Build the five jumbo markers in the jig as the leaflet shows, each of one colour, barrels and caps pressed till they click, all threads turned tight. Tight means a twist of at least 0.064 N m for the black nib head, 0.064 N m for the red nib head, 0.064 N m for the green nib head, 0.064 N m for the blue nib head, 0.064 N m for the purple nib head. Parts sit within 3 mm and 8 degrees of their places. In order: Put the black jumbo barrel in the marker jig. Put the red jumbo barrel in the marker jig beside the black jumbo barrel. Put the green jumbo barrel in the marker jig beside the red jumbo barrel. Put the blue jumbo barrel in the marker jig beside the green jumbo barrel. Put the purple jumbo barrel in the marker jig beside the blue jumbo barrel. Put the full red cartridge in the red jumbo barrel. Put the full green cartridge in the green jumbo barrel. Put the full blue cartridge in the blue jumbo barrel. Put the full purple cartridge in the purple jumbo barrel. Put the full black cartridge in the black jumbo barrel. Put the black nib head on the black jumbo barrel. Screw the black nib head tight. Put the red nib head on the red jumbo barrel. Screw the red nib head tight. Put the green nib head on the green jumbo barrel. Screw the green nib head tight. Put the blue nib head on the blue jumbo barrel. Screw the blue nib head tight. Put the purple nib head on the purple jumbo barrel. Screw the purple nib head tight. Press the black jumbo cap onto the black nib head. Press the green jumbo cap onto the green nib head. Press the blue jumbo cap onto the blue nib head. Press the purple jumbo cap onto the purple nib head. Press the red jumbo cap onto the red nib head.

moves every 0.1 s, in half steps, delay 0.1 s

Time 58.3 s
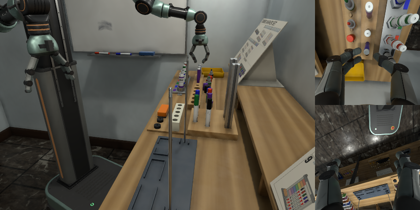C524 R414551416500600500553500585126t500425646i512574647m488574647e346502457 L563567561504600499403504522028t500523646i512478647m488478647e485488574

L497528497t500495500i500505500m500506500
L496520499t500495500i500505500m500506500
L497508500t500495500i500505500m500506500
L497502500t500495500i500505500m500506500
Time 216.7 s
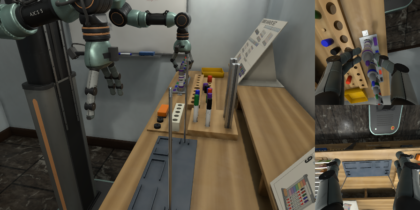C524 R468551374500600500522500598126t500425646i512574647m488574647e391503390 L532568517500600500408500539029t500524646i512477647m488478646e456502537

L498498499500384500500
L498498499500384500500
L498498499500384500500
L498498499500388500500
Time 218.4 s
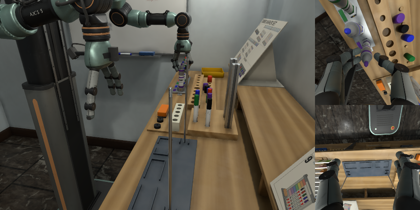C524 R468551374500600500522500598126t500425646i512574647m488574647e391503390 L533568516500600499575500434029t500524646i512477647m488478646e456502537

L497498500501508498500
L497500500501538498500t500495500i500506500
L498500499500570500500t500495500i500500499m500505500
L498500499500592500500t500497499i500503499m500502500
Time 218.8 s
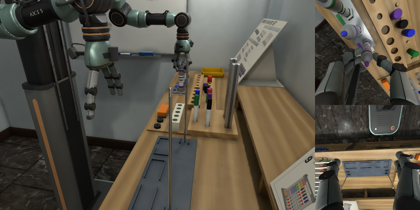C524 R468551374500600500522500598126t500425646i512574647m488574647e391503390 L532568516500600500562500421022t500520646i512481647m488481647e456502537

L498500499500608500500t500494498i500506498m500504499
L497500500500612500500t500492496i500509497m500506497
L497500500500614500500
L497500500500614500500t500491497i500508498m500507498
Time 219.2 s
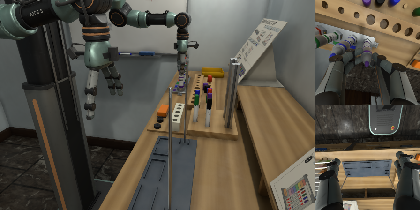C524 R468551374500600500522500598126t500425646i512574647m488574647e391503390 L532568516500600500488500401020t500519645i512482646m488482646e456502537

L497498500498616499500
L497498500498616499500
L499500502500612500500
L500500500500614500500
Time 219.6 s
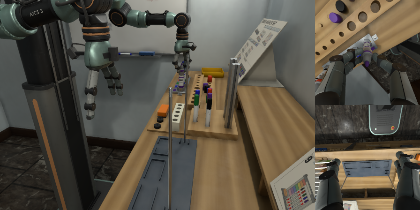C524 R468551374500600500522500598126t500425646i512574647m488574647e391503390 L532568516500600500417500444019t500519645i512483647m488482646e456502537

L500500500500614500500
L500500500500616500500
L499500502498614499500
L499500502498612499500
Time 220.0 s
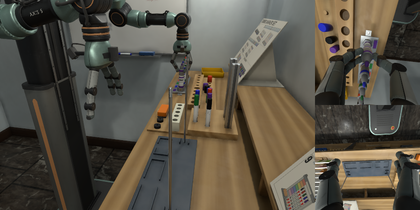C524 R468551374500600500522500598126t500425646i512574647m488574647e391503390 L532568517500600500403500525019t500519645i512483647m488483646e456502537

L500500500500614500500
L500500500500614500500
L500500500500616500500
L500500500500612500500
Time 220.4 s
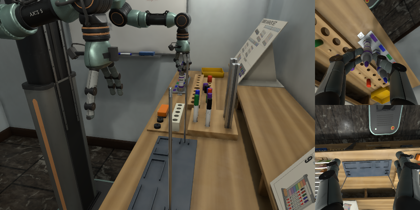C524 R468551374500600500522500598126t500425646i512574647m488574647e391503390 L532568517500600500455500589019t500519645i512483647m488482646e456502537

L500500497500614500500
L500500497498614499500
L500500497498616499500
L500500500500612500500
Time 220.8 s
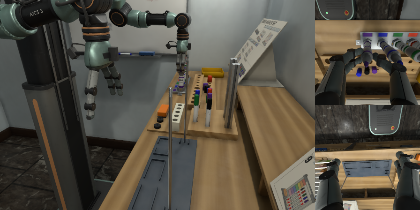C524 R468551374500600500522500598126t500425646i512574647m488574647e391503390 L532569517500600500537500593019t500519645i512483647m488482646e456502537

L500500497500614500500
L500500497500614500500
L500500497498616499500
L498500499498612499500
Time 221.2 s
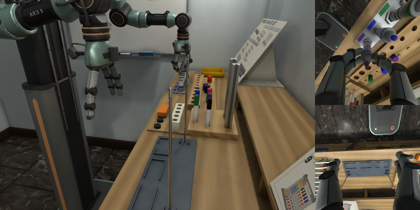C524 R468551374500600500522500598126t500425646i512574647m488574647e391503390 L533569517500600500594500533019t500519645i512483647m488482646e456502537

L498500499500576500500
L498500499500530500500
hold
hold
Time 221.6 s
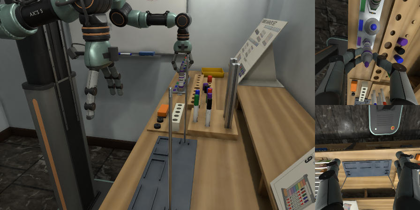C524 R468551374500600500522500598126t500425646i512574647m488574647e391503390 L533569517500600500599500489019t500519645i512483647m488482646e456502537

Lt500494498i500504499m500504499
L498498499500490500500t500499500i500501500m500501500
L498498499500460500500t500501500i500499500m500499500
L500498500500430500500t500503500i500497500m500497500
L499498502501408498500t500504500i500496500m500496500
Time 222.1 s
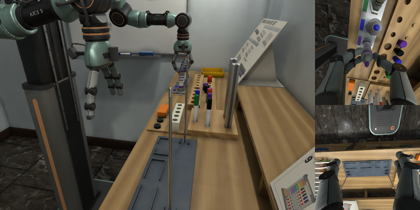C524 R468551374500600500522500598126t500425646i512574647m488574647e391503390 L533569517500600500600500502021t500520646i512482647m488482647e456502537

L497498500501394498500
L497498500500388500500i500497500
L497498500499388502500
L497498500500386500500
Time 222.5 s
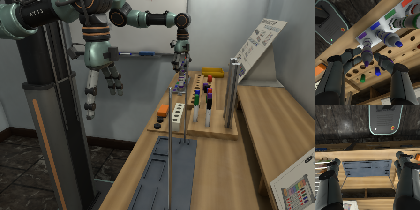C524 R468551374500600500522500598126t500425646i512574647m488574647e391503390 L533569517500600500572500569029t500524646i512478647m488478647e456502537

L497498500502386501500
L497498500500388500500
L498498499500388500500
L497498497500384500500
